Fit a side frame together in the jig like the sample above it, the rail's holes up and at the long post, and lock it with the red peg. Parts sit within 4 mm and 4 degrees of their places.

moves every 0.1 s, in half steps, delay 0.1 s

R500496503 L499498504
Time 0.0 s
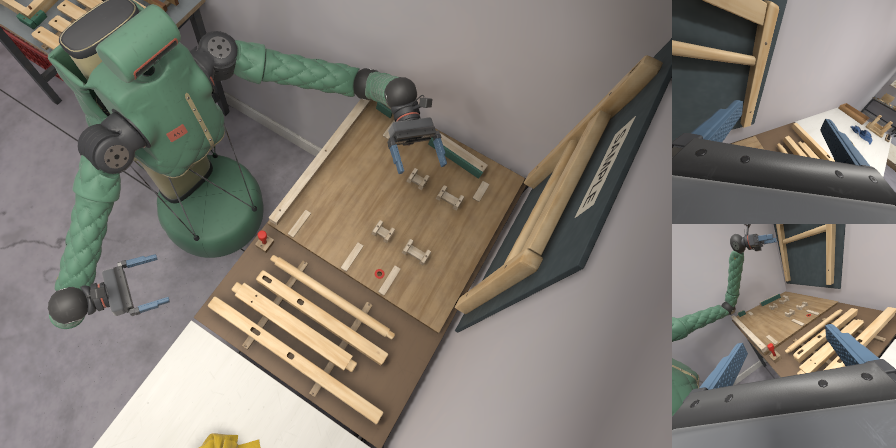C568 R401792327590521537538502407110e293888331 L568759391523513404404489475110e545845528

R499494504 L499494504
R499488504e503492500 L500488503e498496493
R499480504e503484500 L500480503e498488493
R500472503e503476500 L499472504e500480494
R500466503e503470500 L499466504e500472494
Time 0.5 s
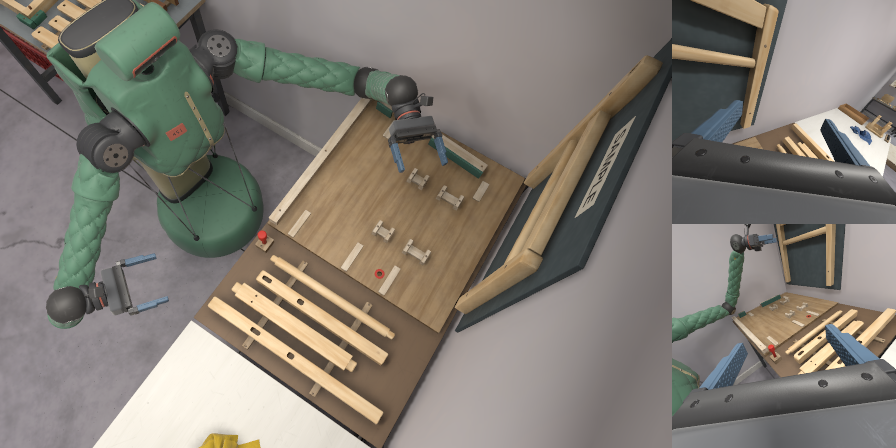C568 R401789327590521537538502407110e293885331 L568756391523513404404489475110e545841528

R499458504e503460500 L499458504e500464494
R499450504e503454497 L499452504e498458493
R499446504e503450494 L499448504e501458490
R500446503e503450491 L500446503e500456489
R500454503e501456496 L500452503e500460492
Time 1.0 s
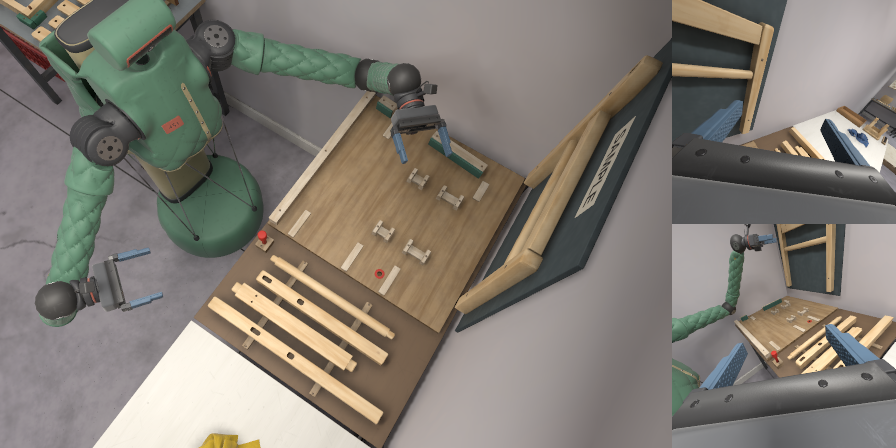C568 R401777327590521537538502407110e293875330 L568744391523513404404489475110e545832528

R500458503e504460499 L500458503e500464492
R500456503e504458499 L501456504e498464493
R499456504e503460500 L500458506e498464493
R499456504e503460500 L499458504e498464493
R499454504e504458499 L499456504e500462492
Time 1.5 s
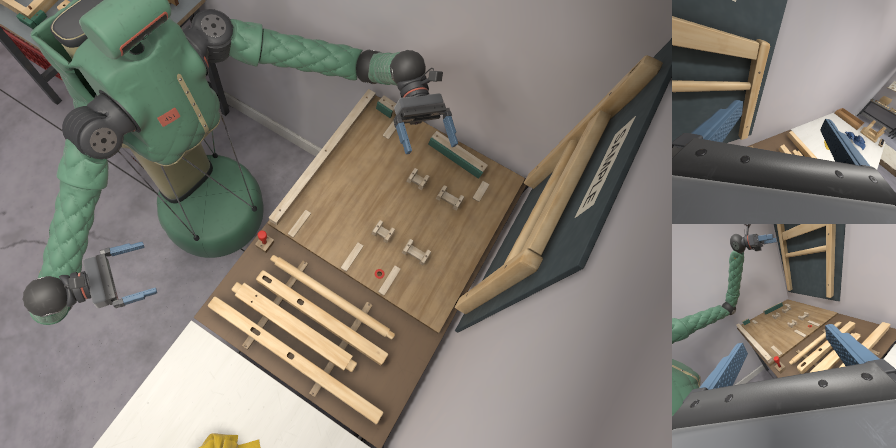C568 R401766327590521537538502407110e292864330 L568733391523513404404489475110e545820527

R500454503e504458499 L500454503e498460493
R500456503e503458500 L499454504e498460493
R500452503e503454497 L499452504e500458492
R499454504e503456497 L499454504e500462492
R499458504e504460499 L499458504e498466493
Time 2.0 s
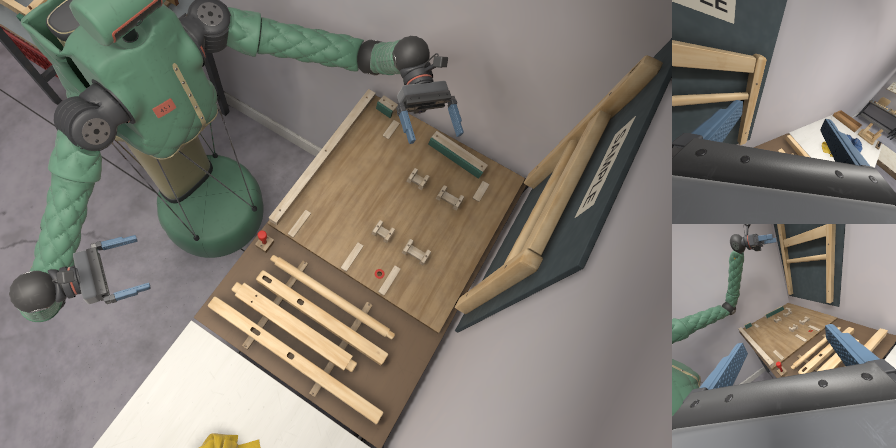C568 R401754327590521537538502407110e292852330 L568721391523513404404489475110e545809527

R499458504e503462500 L500460503e498464493
R499458504e503460500 L501460504e498464493
R499456504e504458499 L500456506e500464492
R500456503e504458499 L499456504e500462492
R500454503e504456499 L499454504e500460492
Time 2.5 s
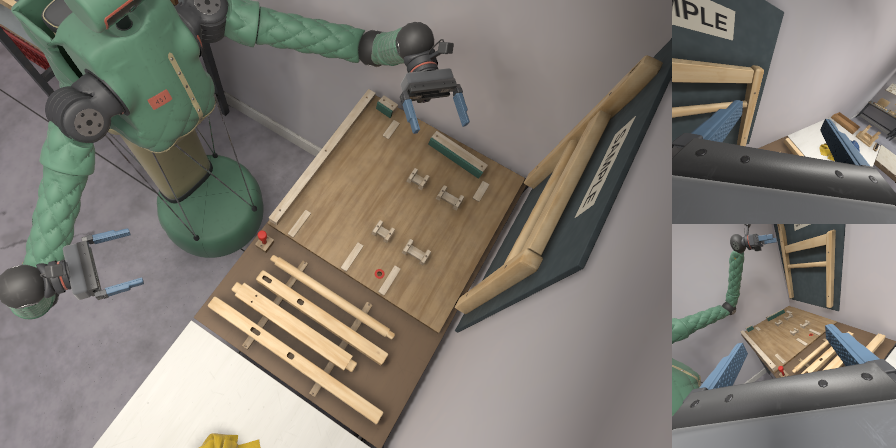C568 R401744327590521537538502407110e292841330 L568711391523513404404489475110e545798528

R499454504e504456499 L499454504e500460492
R499454504e504456499 L499454504e500460492
R499456504e504458499 L499456504e500462492
R499454504e504456496 L500454506e500462492
R499458504e504460499 L500458506e500466492
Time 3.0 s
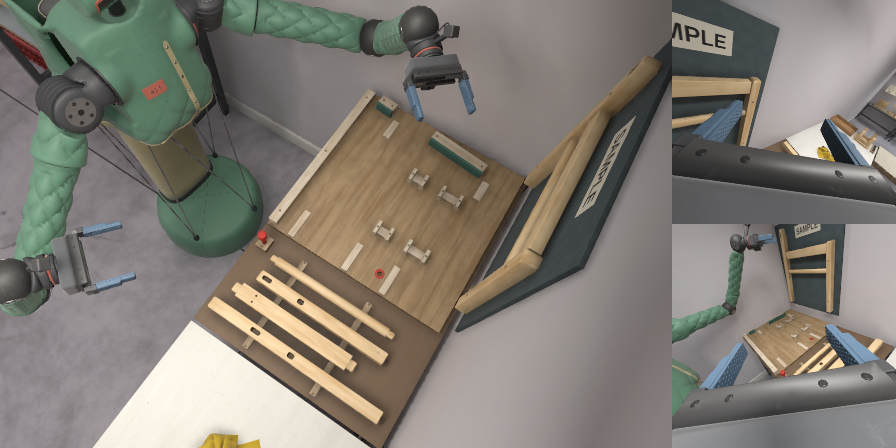C568 R401731327590521537538502407110e292828330 L568698391523513404404489475110e545784528

R500458503e504460499 L499460504e500466492
R500458503e504460499 L500460503e500464492
R499458504e504460499 L499458504e500464492
R499458504e504460499 L499456504e498464490
R499458504e504460499 L499458504e498466490
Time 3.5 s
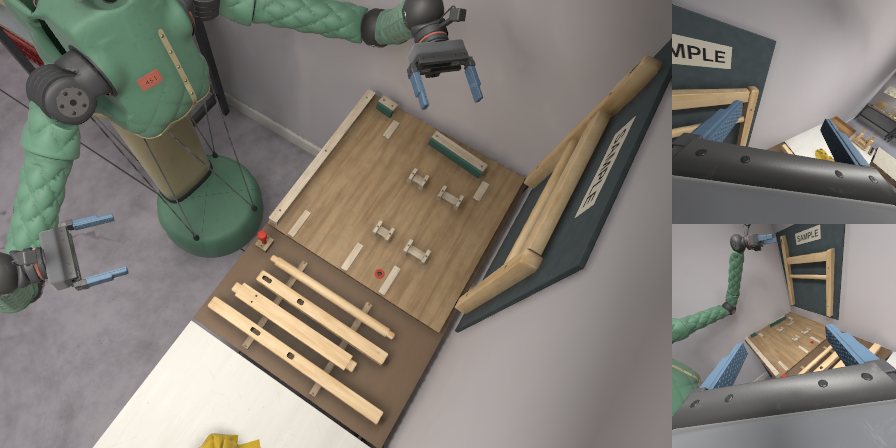C568 R401721327590521537538502407110e292817330 L568688391523513404404489475110e545774528

R499462504e504462501 L500464506e498468493
R500468506e504470504 L500470506e497472497
R500478506e504478501 L499478504e497482494
R499486504e504486499 L499486504e500490492
hold
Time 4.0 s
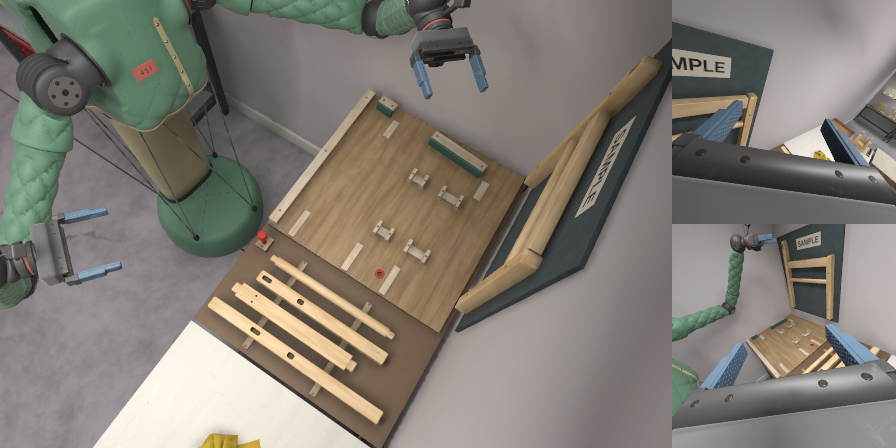C568 R401715327590521537538502407110e292811331 L568682391523513404404489475110e545767528

hold
hold
hold
hold
B502496501
B505489502
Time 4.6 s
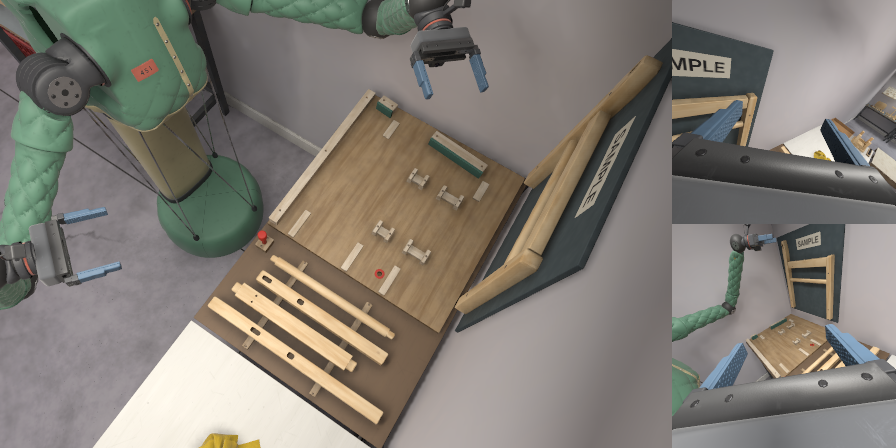C568 R401715327590521537538502407110e292811331 L568681391523513404404489475110e545767529

B508480503
R497500494 B511472504
B514465505
B517458506
B519454507
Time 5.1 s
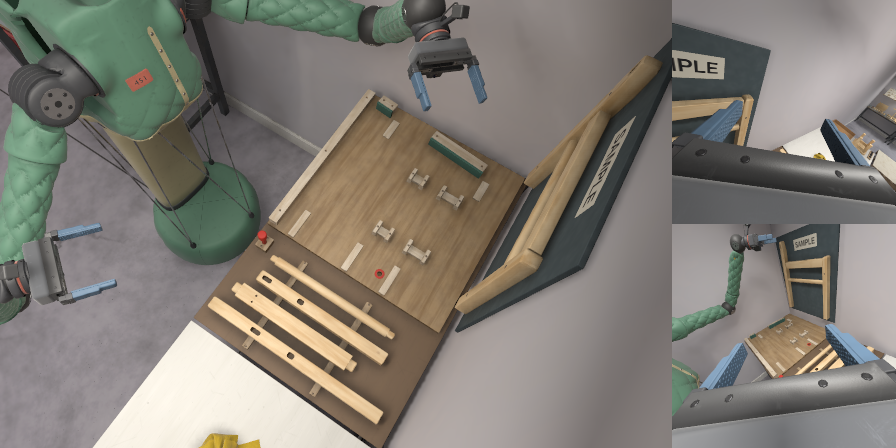C568 R400714316590521538539502408110e291811318 L566682382524513404404488474110e540767518

B521450507
B522447507
B522447508
B522447508
B521449507
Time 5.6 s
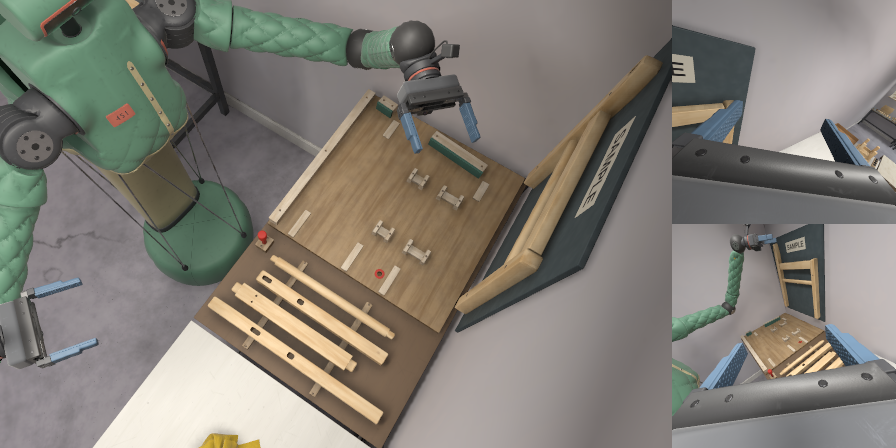C568 R396715288589521541541502409110e287811288 L560681359527513405405489471110e531767495

B519453506
B517457506
B515463506
B512471505
B509478503
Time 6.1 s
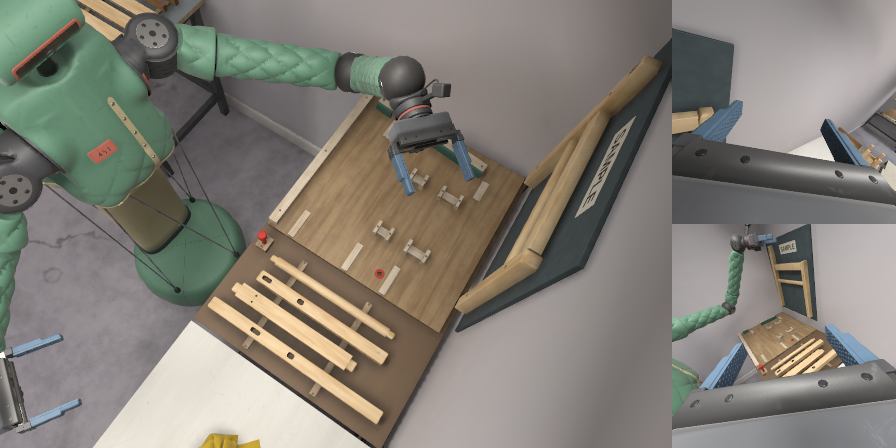C568 R393715262588521543544502410110e284810258 L555681338530513405406489469110e522767473

B505487501
hold
hold
hold
hold
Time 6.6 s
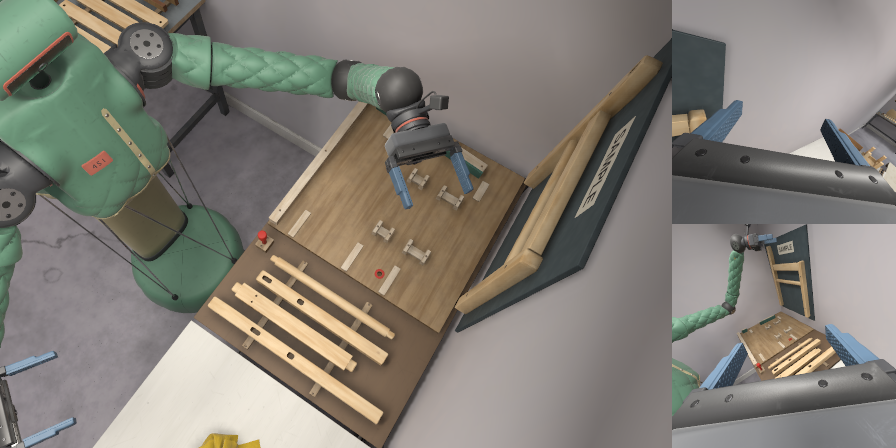C568 R392714259587521544544502410110e283810254 L554681334530513406406489468110e521767470

hold
hold
hold
hold
hold
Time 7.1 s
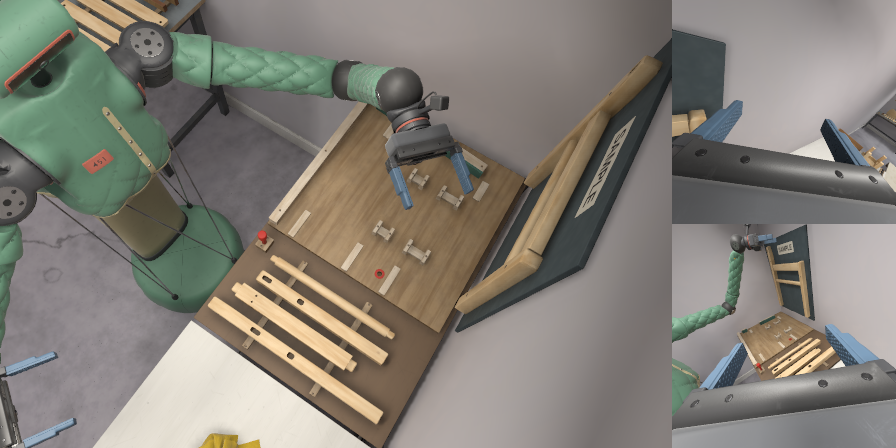C568 R392715258588521544544502410110e284811255 L554681333530513406406489468110e521767469

hold
R526534511499508507460
R551574516500516514460
R563590522502518516460 L499498501
R561588520500518517460
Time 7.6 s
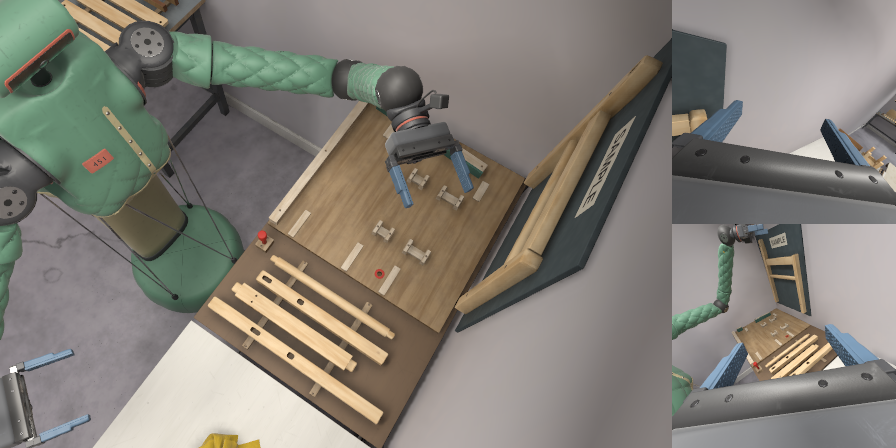C568 R398722260589526539539504408099e281812257 L555681334530513406406489468110e521767469

R560586519500518517479e490506507
R560588522500520517500e494506506
R560588522499518516500e501502501
R560588522499518516500e507500498
R560586522500520517500e518502496
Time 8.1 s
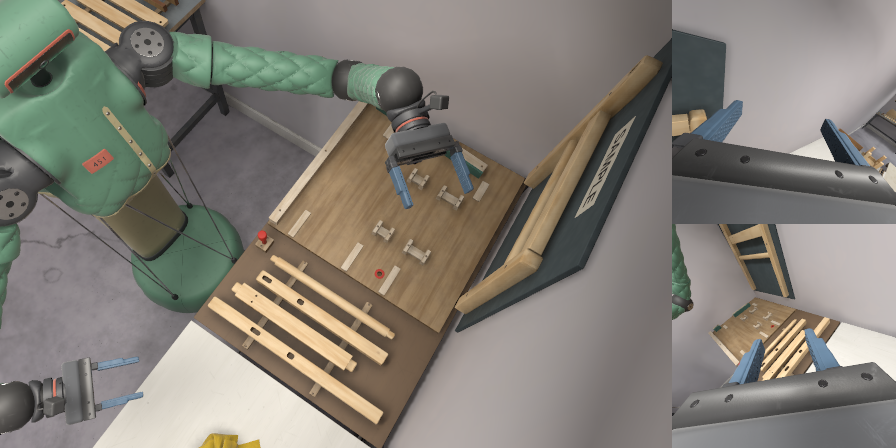C568 R415747264589539524522510403057e277815260 L555681334530513406406489468110e521767469

R560588522500520517500e530506495
R560588519500518517500e540514497
R558586520500518517500e551522499
R558584520500518517500e561528503
R558586520500518517500e567534509
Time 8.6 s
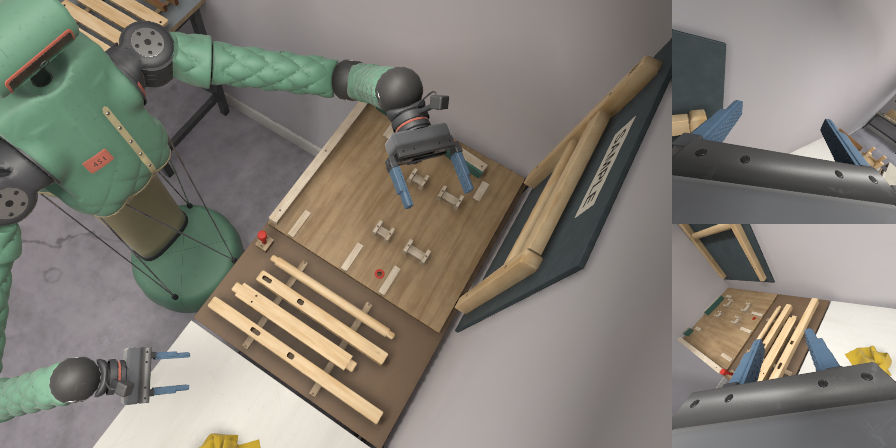C568 R431772268585552509503513401057e283817260 L555681334530513406406489468110e521767469

R558588520499520516500e571540516
R555586520497520517500e574542519
R557588522499518518500
R557586522500518517500
R555586520500518517500
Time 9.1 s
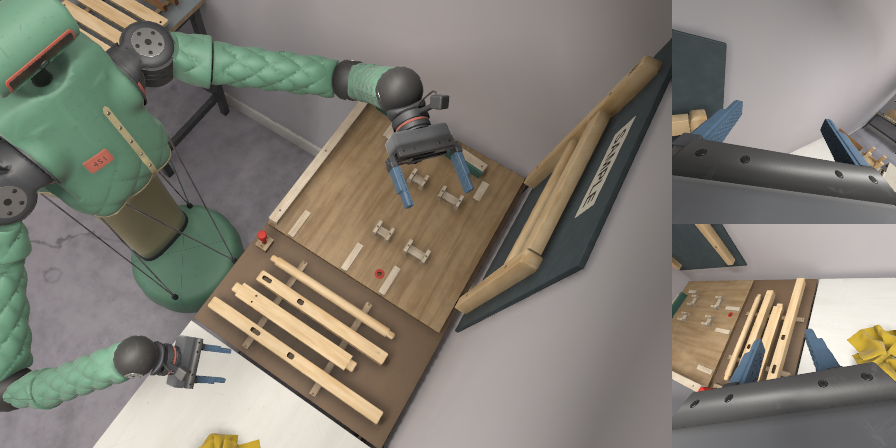C568 R448796273576565495484511402057e300827263 L555681334530513406406489468110e521767469

R555586520500518517500
R555586520500518517500
R555586520500520514500
R555586520499520516500
R553584520500518517500
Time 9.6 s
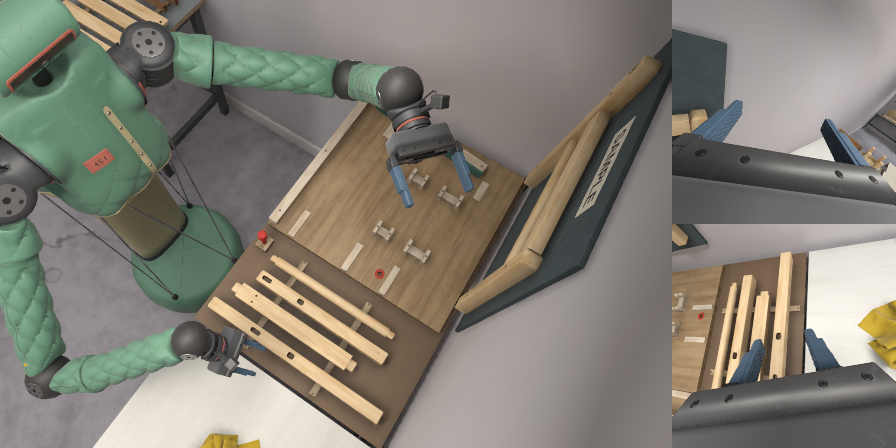C568 R465823279561577482464508407057e322839274 L555682334530513406406488468110e521767469

R553582520502518516500
R551582519500518514500
R545570516500514514500e562500510
R534556514500512511500e549472478
R524540507499510507500e538466470
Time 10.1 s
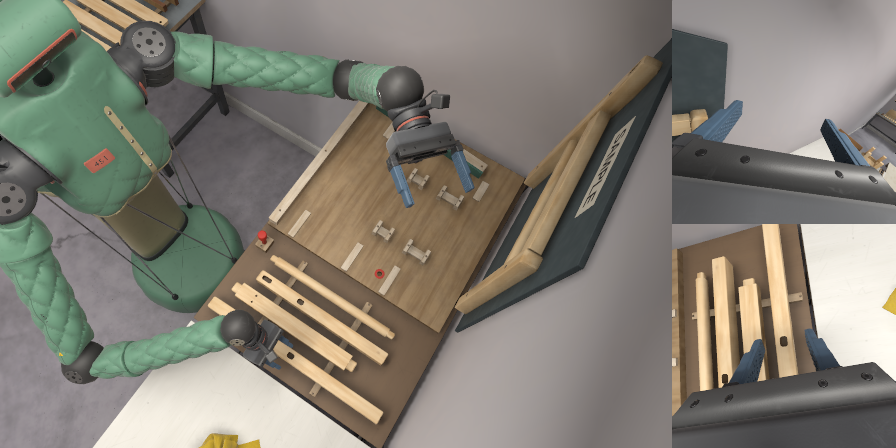C568 R479843283547585475450503413057e336843279 L555682335530513406406488468110e521767469

R516528504500506506500e531482488
R507514504e524496501
R501504504501502501500
R499500501
hold
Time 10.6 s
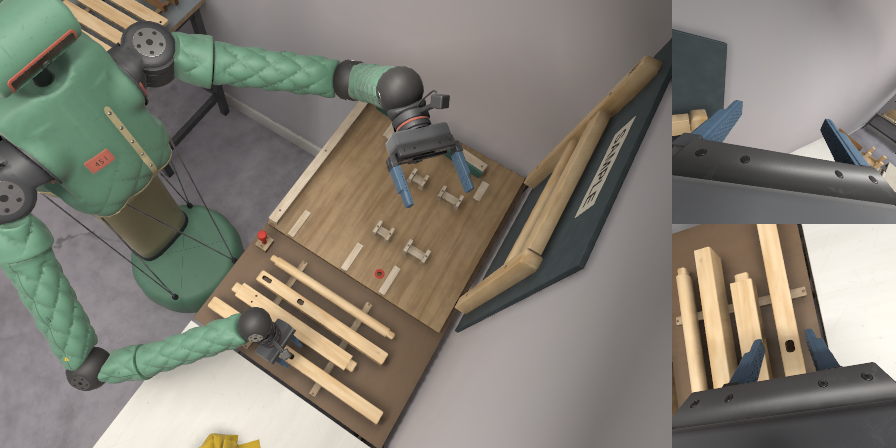C568 R483851284541587473445500416057e341838276 L555681335530513406406488468110e521767469

hold
hold
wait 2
R496496499
R493494499
hold
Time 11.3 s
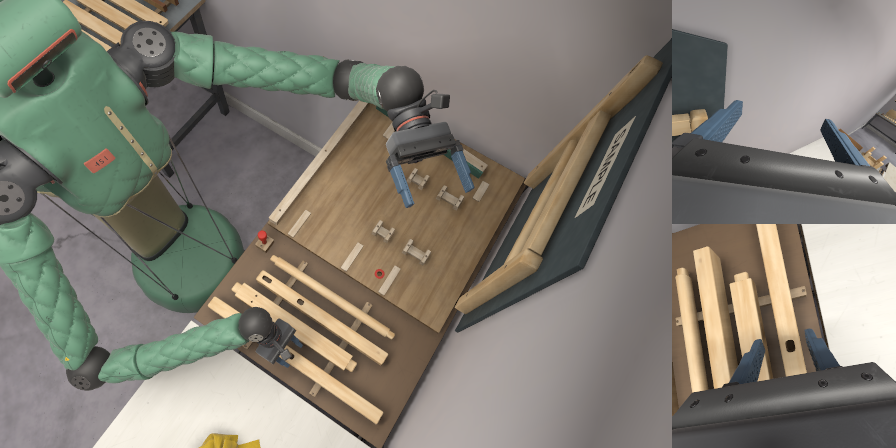C568 R483851284541587473445500416057e341838276 L555682335530513406406488468110e521767469

hold
hold
R497532497
R497564497
R494574497
R496564499
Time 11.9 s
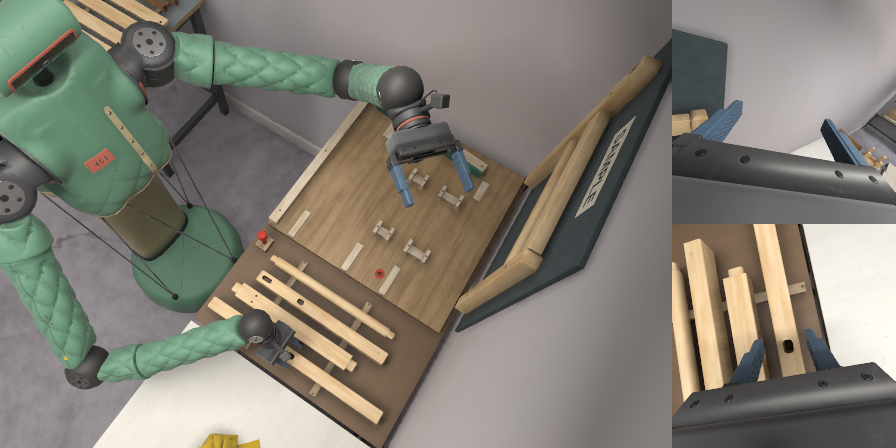C568 R483860284541587473445500416057e338841278 L555682335530513406406488468110e521767469

R496554499499500499500
R497542500
R497540500
R497534500500500500460
R497522500500500500460
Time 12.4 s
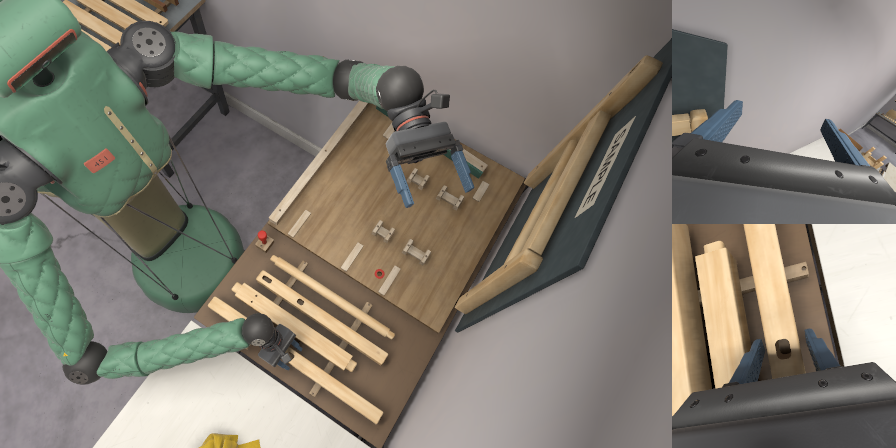C568 R483874284542587472445500416057e336843280 L555681335530513406406488468110e521767469

R499506499501500499460
R499498499501500499460
R496498499500500500490
R496498499500500500490
R497498500500500500490
hold
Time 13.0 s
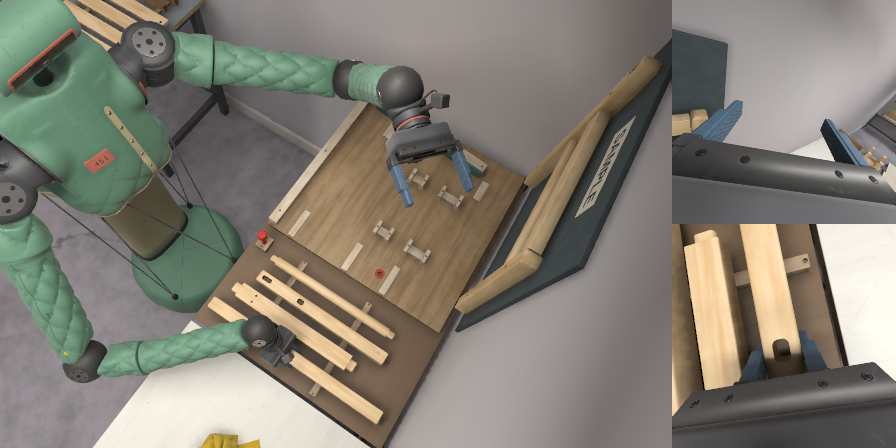C568 R483876284542587472445500416040e335844281 L555682335530513406406488468110e521767469

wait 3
R496478499
R497458500
R501428499
R497406500
R496398501
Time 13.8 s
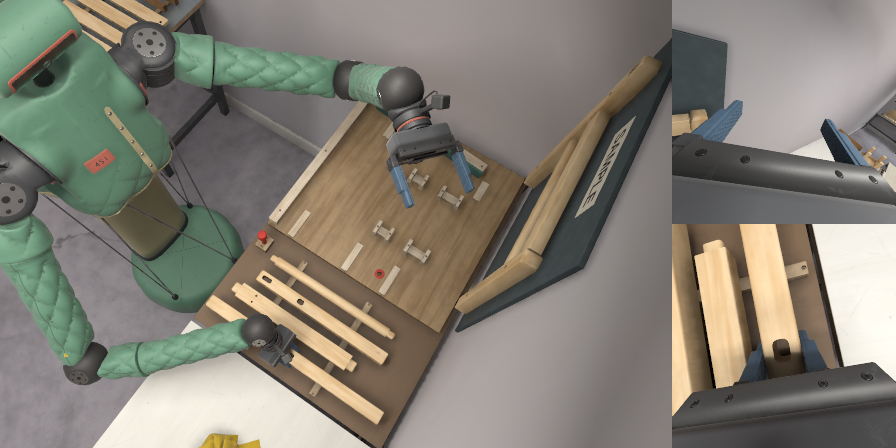C568 R483869284541587473445500416040e337842279 L555682334530513406406488468110e521767469

R497402506497498497500
R503424528496486499500
R508446555492474500500 L494504503501502501460
R509468571490470502500 L485538521506508506460
R510482576489470503500 L475574543510514513460
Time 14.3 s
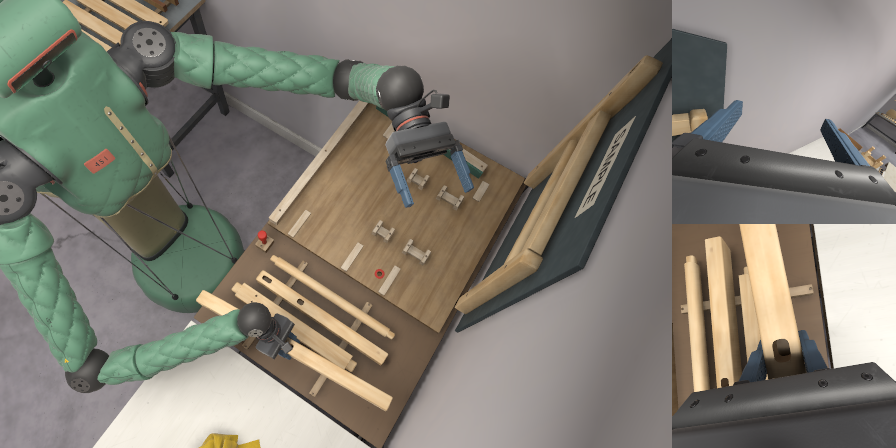C568 R484848290543587475455497411040e342837274 L555682335529514405406488469110e521767470

R510486579489468503500e534498511 L472592554513516515500
R510486579489466500500 L470596557514518517477
R508488575489470500500 L470592554516518515500
R510488576489468500500 L468594550516518515500
R511486578489468500500 L468598550514518517500
